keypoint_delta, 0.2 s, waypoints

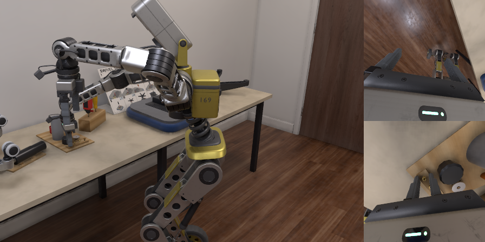R -547 836 1719, 1 100 0, -45 0 89, 23. L -341 441 1122, 0 100 0, -3 0 100, 110. Base. Camera 1528, 1 38 93, 100 -2 0

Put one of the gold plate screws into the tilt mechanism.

R500500500490500521510499480
